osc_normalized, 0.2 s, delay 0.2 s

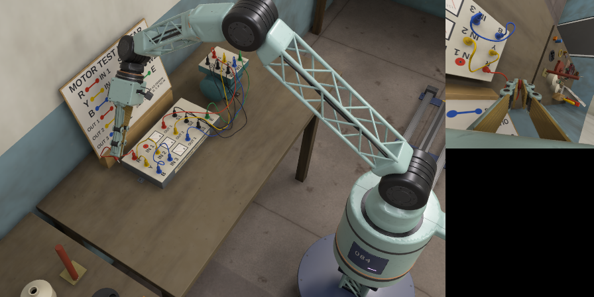R 358 -865 954, 65 17 -74, 71 23 67, 9. Base. Camera 1029 17 2281, -51 -35 -78, -55 83 -1

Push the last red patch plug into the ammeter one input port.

[-0.172, 0.003, 0.029, -0.288, -0.062, 0.226, 1.00, 0.000, 0.000, 0.000]
